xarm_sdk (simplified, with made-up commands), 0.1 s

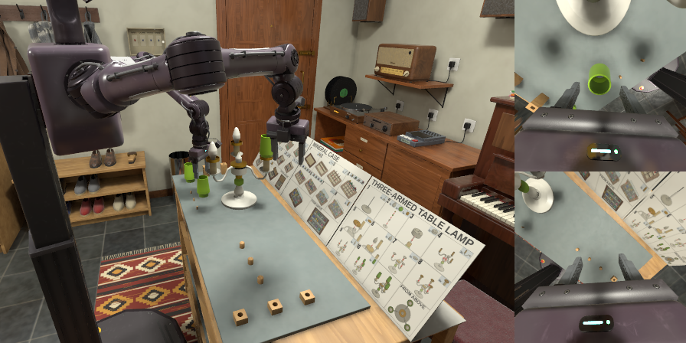R 531 -362 370, 17 12 -98, 54 -84 -1, 68. L 478 170 130, 0 0 -100, -85 -52 0, 76. Base. Camera -22 -1033 714, 50 76 -41, 84 -55 1
right.set_servo_cartesian([531.3, -362.2, 370.4, -179.7, -12.0, 32.8])
right.set_gripper_position(525)
left.set_servo_cartesian([478.5, 170.1, 129.7, 179.8, -0.1, -58.4])
left.set_gripper_position(586)
base.move(0.0, 0.0, 0.0)

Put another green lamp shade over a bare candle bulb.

right.set_servo_cartesian([531.0, -362.5, 370.4, -179.7, -12.1, 32.8])
left.set_servo_cartesian([478.4, 170.2, 123.4, 179.9, -0.1, -58.4])
